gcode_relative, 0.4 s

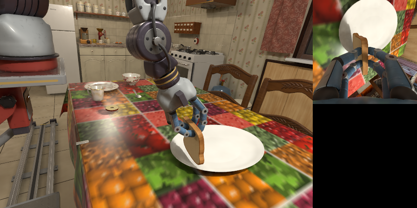R 601 -342 141, 53 -9 -84, 83 -15 54, 7, tips 18 -12 147, 18 11 146, -18 11 146, -18 -12 146. Base. Camera 311 -663 369, 44 81 -37, 89 -45 6

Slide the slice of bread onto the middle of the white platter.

G91 G1 X86.5 Y4.4 Z-0.3 A-0.3 B0.0 C-4.4 S6.1
